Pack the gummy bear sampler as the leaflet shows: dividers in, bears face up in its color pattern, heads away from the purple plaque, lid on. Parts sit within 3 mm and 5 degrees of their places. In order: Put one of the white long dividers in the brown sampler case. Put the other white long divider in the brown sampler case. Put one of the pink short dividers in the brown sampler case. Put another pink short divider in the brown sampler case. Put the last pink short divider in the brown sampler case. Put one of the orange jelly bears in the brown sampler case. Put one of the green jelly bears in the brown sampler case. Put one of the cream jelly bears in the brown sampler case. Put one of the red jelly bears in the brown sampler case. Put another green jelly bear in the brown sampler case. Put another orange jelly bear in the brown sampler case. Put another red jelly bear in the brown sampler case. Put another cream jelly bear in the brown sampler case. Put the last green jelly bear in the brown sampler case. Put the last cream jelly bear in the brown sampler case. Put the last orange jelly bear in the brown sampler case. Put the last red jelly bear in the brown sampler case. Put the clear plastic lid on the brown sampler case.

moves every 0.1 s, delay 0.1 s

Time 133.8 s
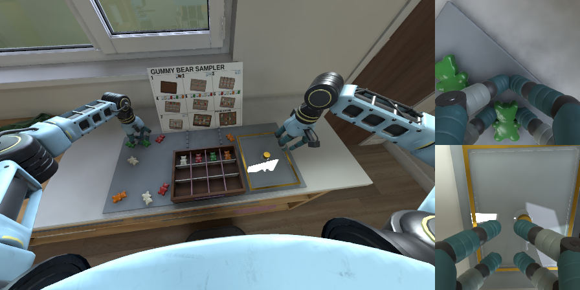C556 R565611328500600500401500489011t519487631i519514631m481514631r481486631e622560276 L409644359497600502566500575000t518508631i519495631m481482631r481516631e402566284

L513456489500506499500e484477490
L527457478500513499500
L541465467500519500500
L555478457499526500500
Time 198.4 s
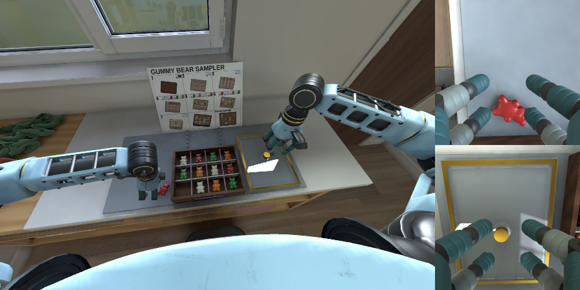C556 R557611324500600494401499487027t519478632i519521631m481521631r481479631e618560283 L442635295474597498491500600033t519525631i519475632m481475631r481525631e386567268

R525499510
hold
hold
R501500500
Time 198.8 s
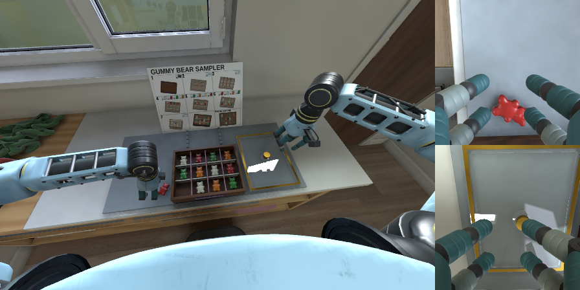C556 R565611328499600500401499487027t519478632i519521631m481521631r481479631e622558276 L442635295474597498491500600033t519525631i519475632m481475631r481525631e386567267

hold
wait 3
R498499499 L499500499
L498501499
hold
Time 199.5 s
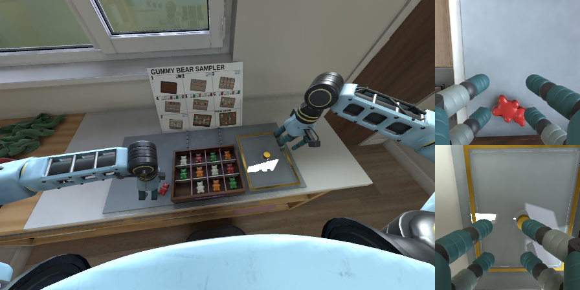C556 R565611328500600500401500487027t519478632i519521631m481521631r481479631e622558276 L442635295474597498491500600033t519525631i519475632m481475631r481525631e386567267

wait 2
R500500499
hold
L500500499
L501507499
L501514500499501500500
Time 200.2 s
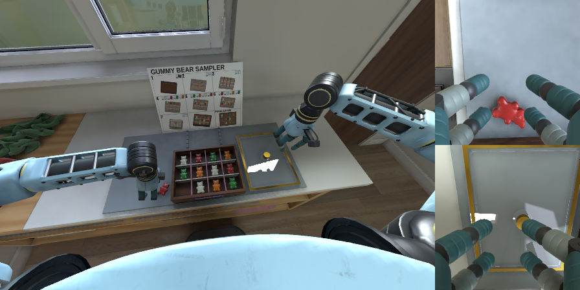C556 R565611328500600500401500487027t519478632i519521631m481521631r481479631e622558276 L441635295474597498491500600033t519525631i519475632m481475631r481525631e386567267

L501519500
L501520500
L501517500
L500512499t500495500i500506500m500505500r500495500
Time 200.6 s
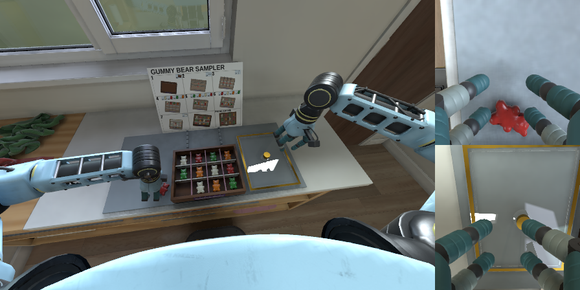C556 R565611328500600500401500487027t519478632i519521631m481521631r481479631e622558276 L442641295474597497492501600033t519525631i519475632m481475631r481525631e387569268

L500507499
L500504499t500495500i500506500m500505500r500495500
L500502499t500495500i500506500m500505500r500495500
Lt500495500i500506500m500502500r500495500
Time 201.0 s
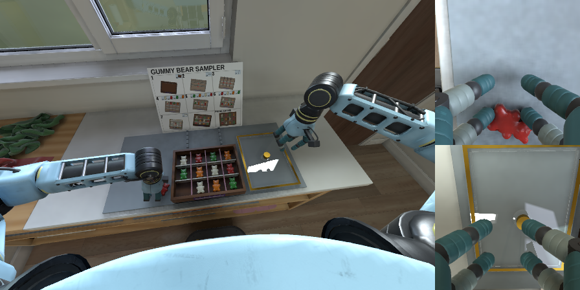C556 R565611328500600500401500487027t519478632i519521631m481521631r481479631e622558276 L442643296474597497492500600022t519520631i519481631m481479631r481521631e388570268

Lt500495500i500506500m500500499r500499500
Lt500495500i500506500m500500499
Lt500495500i500506500
Lt500495500i500506500m500500501
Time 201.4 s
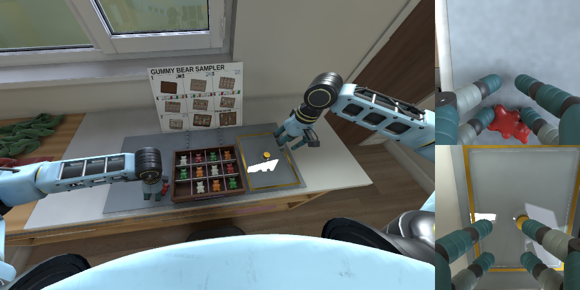C556 R565611328500600500401500487027t519478632i519521631m481521631r481479631e622558276 L442643296474597498491500600010t519513631i519488632m481479631r481521631e388570268

Lt500495500i500506499m500499500
Lt500495500i500506499
Lt500495500i500504500
Lt500499499i500502499m500503499r500497499
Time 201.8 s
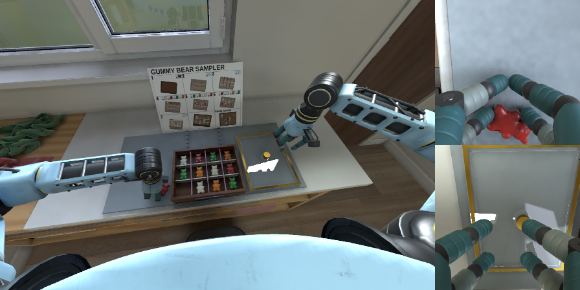C556 R565611328500600500401500487027t519478632i519521631m481521631r481479631e622558276 L442643296475597498491500600000t519508631i519494631m481478631r481521631e388570268

Lt500498499i500505498m500506499r500494499
Lt500498498i500505497
Lt500497499i500505498m500506499r500493499
L499501498i500505498
L493500498
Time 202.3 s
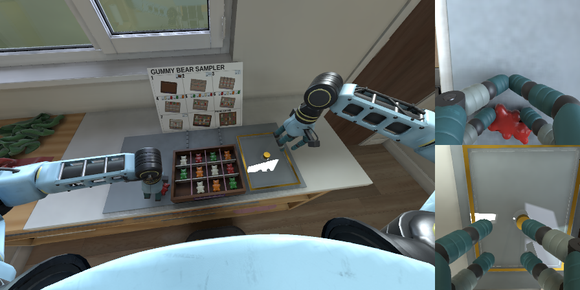C556 R565611328500600500401500487027t519478632i519521631m481521631r481479631e622558276 L442643296474597498491500600000t519507631i519495631m481481631r481521631e388570268

L487500497500499501500
L487500497t500502499i500499499m500502499r500496499
L491499498t500511500i500488500m500498500r500502500
Lt500516500i500481500m500495500r500505500
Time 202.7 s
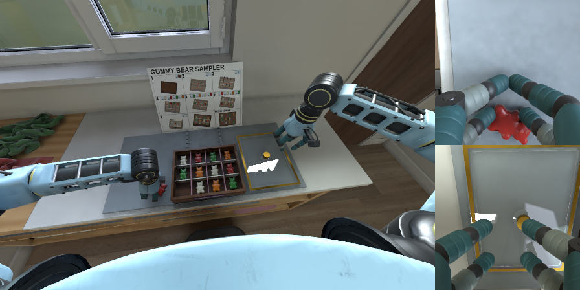C556 R565611328500600500401500487027t519478632i519521631m481521631r481479631e622558276 L439643295474597498491500600000t519509631i519494631m481480631r481520631e386569266

Lt500515500m500495500r500505500
Lt500509500r500504500
Li500495500
hold
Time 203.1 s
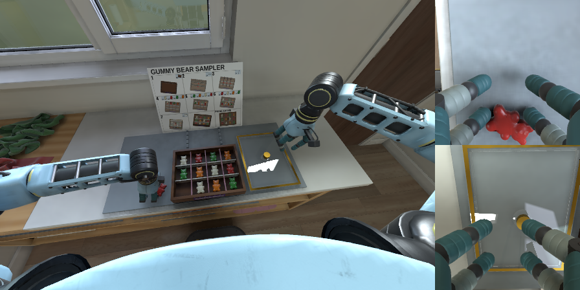C556 R565611328500600500401500487027t519478632i519521631m481521631r481479631e622558276 L438643295474596498491500600032t519525631i519477631m481475631r481525631e386569265

hold
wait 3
L499490499
L500482499500503499500
L501477498500513498500
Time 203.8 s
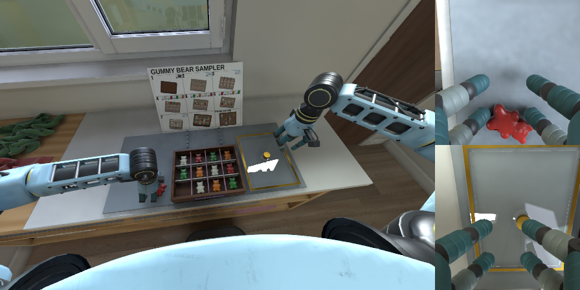C556 R565611328500600500401500487027t519478632i519521631m481521631r481479631e622558276 L438643295474596498491500600033t519525631i519475631m481475631r481525631e386569265

L502479497499526496500i500501500m500501500r500499500
L503485497499538495500t500497500i500505499m500505499r500494499
L504492496498546493500t500500501i500501500m500501500r500499500e489487484
L504498496498551493500i500499500
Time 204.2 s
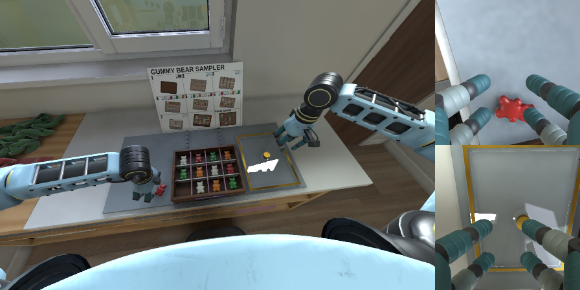C556 R565611328500600500401500487027t519478632i519521631m481521631r481479631e622558276 L439636295478597504519500598030t519524631i519477631m481477631r481523631e384566263

L504500496497553493500t500501500i500498500
L504500497496554493500
L505500497495555494500t500499499
L505501497494555495500t500499500
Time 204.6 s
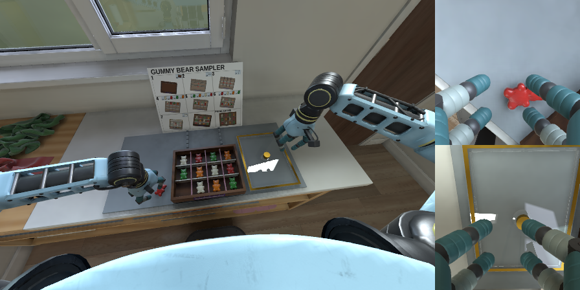C556 R565611328500600500401500487027t519478632i519521631m481521631r481479631e622558276 L441636294490599509569501573032t519525631i519476631m481476631r481524631e380563257

L505501497493555496500m500501500r500499500
L505501497493554497500t500497499i500505499m500505499r500494498
L505501497492554498500t500499500i500501500m500501500r500499500e501494506
L505501497493551499500r500501500
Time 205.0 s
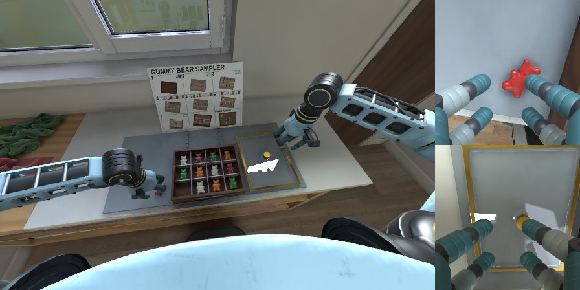C556 R565611328500600500401500487027t519478632i519521631m481521631r481479631e622558276 L443636293498600505598501522029t519523631i519478630m481478630r481521630e379561255

L505500498493547500500i500499501r500502501
L504500498495538500500
L503500498496529501500
hold
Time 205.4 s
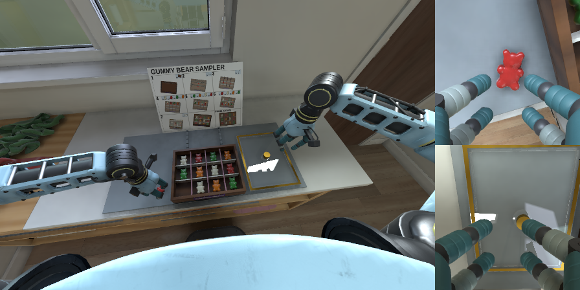C556 R565611328500600500401500487027t519478632i519521631m481521631r481479631e622558276 L444636293499600498596500473030t519523631i519477631m481477631r481523631e380560258

L501500499499509500500
hold
hold
hold
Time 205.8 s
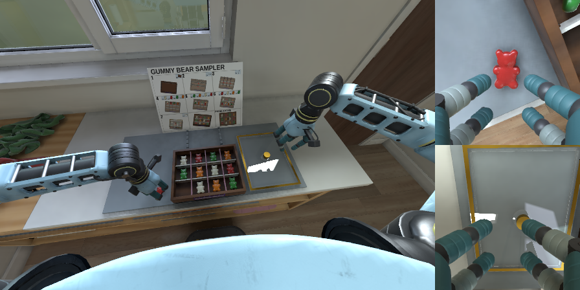C556 R565611328500600500401500487027t519478632i519521631m481521631r481479631e622558276 L445636293499600497593500462030t519523631i519477631m481477631r481523631e381560259

hold
L497506494
L495513490
L495519489
L496521492
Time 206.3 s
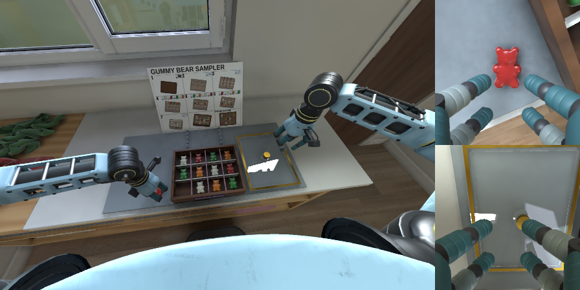C556 R565611328500600500401500487027t519478632i519521631m481521631r481479631e622558276 L444639291499600497593500462030t519523631i519477631m481477631r481523631e380560258

L497518495
L499513497t500495500i500505500m500504500r500495500
L500508499
L500505499t500495500i500505500m500504500r500495500
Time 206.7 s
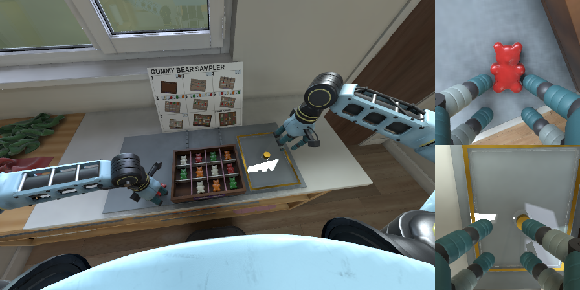C556 R565611328500600500401500487027t519478632i519521631m481521631r481479631e622558276 L443644290499600497593500462028t519522631i519478631m481478631r481522631e380562257

Lt499500500i500505500m500504500r500495500
Li500501500m500504501r500495500
Lm500504501r500495500
Lm500504500r500495500
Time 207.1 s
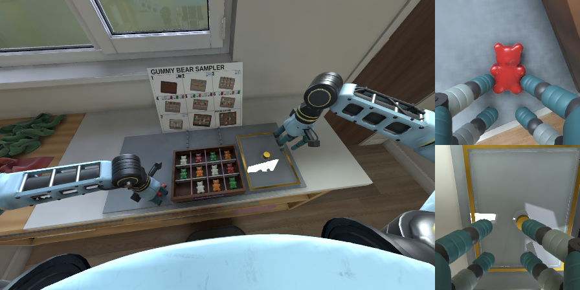C556 R565611328500600500401500487027t519478632i519521631m481521631r481479631e622558277 L443644290499600498593500463024t518520631i519480631m481483631r481515631e380563258

Lm500506500r500495500
Lm500506500r500495500
Lm500505500r500495500
Lm500506500r500495500
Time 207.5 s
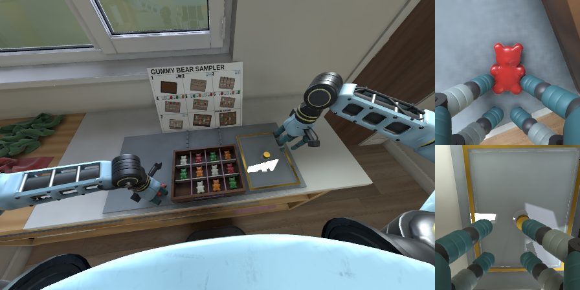C556 R565611328500600500401500487027t519478632i519521631m481521631r481479631e622558277 L443644290499600498593500463024t518520631i519480631m481489631r481510631e380563258

Lm500506500r500495500
Lt500498499i500504499m500503498r500497498
Lm500503498r500497498
Lt500497500i500505499m500503498r500496498
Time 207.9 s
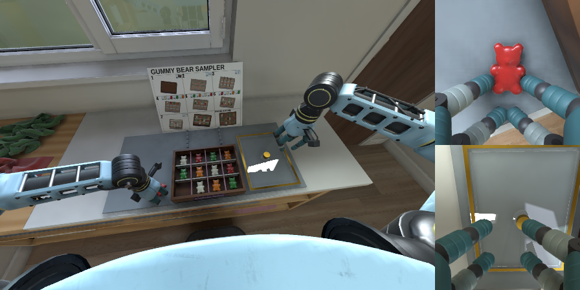C556 R565611328500600500401500487027t519478632i519521631m481521631r481479631e622558277 L443644290499600498593500463024t518520631i519480631m481493631r481507631e380563257

hold
L500500499r500497499
L500492499
L501481499498499501500
L506466500496496502500t500497499i500504499m500504499r500497499
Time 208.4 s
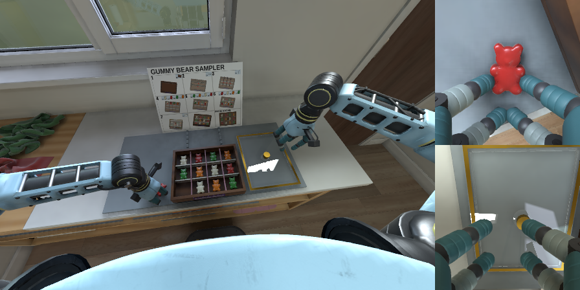C556 R565611328500600500401500487027t519478632i519521631m481521631r481479631e622558276 L443644290499600497593500462022t518519631i519481631m481493631r481506631e380563257

L515457501493492503500
L531458503486483505500e523491545
L546466505478474507500i500504499e536496562
L556478505472467507500e549503568
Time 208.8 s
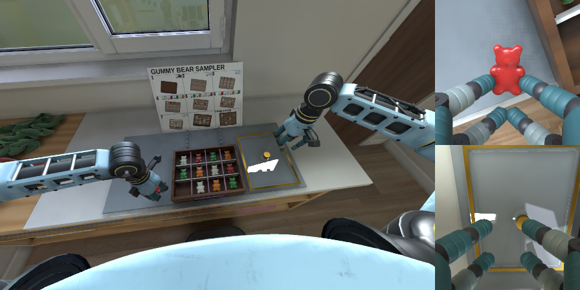C556 R565610328500600500401500487027t519478632i519521631m481521631r481479631e622558277 L447633290497600491595500470021t518518631i519481631m481493631r481506631e382560262

L560488505470466505500
L552494504474470503500
L540497502480477501500
L524499500488486500500
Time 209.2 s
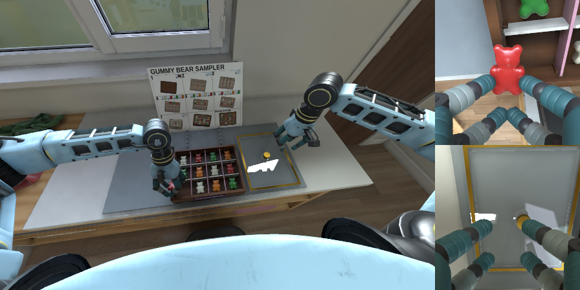C556 R565611328500600500401500487027t519478632i519521631m481521631r481479631e622558276 L464627291499592461600503504020t518518631i519481631m481493631r481506631e396561280

L512499499494492499500
hold
hold
hold
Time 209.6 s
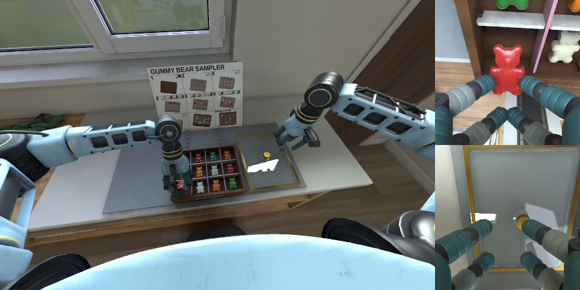C556 R565610328500600500401500487027t519478632i519521631m481521631r481479631e622558276 L470627291504587451599504516020t518518631i519481631m481493631r481506631e401564284

hold
L500506500
L500512501500500501500
L500517502
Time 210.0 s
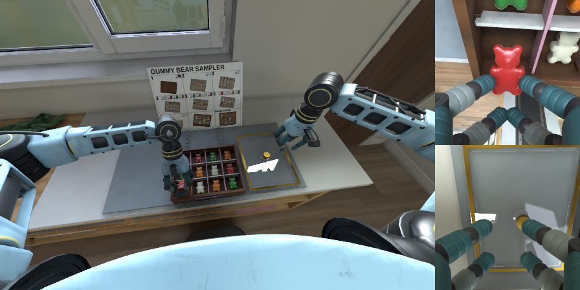C556 R565611328500600500401500487027t519478632i519521631m481521631r481479631e622558276 L470628292505587451599504516020t518518631i519481631m481493631r481506631e401564284

L499519502
L499519501500500501500
L499517499t500498500i500503500m500503499r500497499
L500512499t500499500i500501500m500501500r500499500
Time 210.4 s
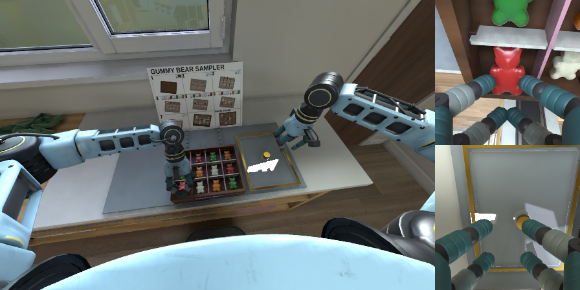C556 R565611328500600500401500487027t519478632i519521631m481521631r481479631e622558276 L470634292504587451599505516020t518518631i519481631m481493631r481506631e402566285

Lt500501500i500499500m500499500r500501500
Lt500504500i500497500m500497500r500503500
Lt500506500i500495500m500495500r500505500
L499500499i500495500m500487500r500517500
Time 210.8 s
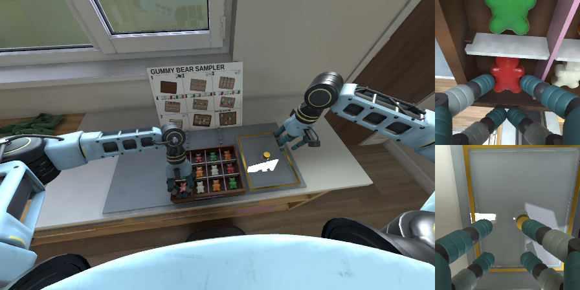C556 R565611328500600500401500487027t519478632i519521631m481521631r481479631e622558276 L470636292504587451599505516024t518520631i519480631m481491631r481507631e403568285

Li500499500r500519500
Li500498500r500518499
Lt500503500r500513499
Lt501504501r500509500
